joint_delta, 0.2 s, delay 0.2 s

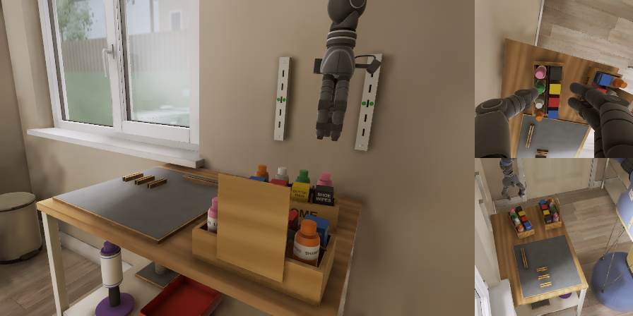R joints 120 44 -128 92 -75 23 -59, 805 -407 229, -7 1 -100, -98 -20 6, 55, tips 0 -39 176, 15 38 178, -15 38 178. Torso joints 632. Base. Camera 178 -525 300, 85 48 -24, 50 -87 4

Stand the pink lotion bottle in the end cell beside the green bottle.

R520516505532481504511499t500500500i500501500m500499500 B500500500
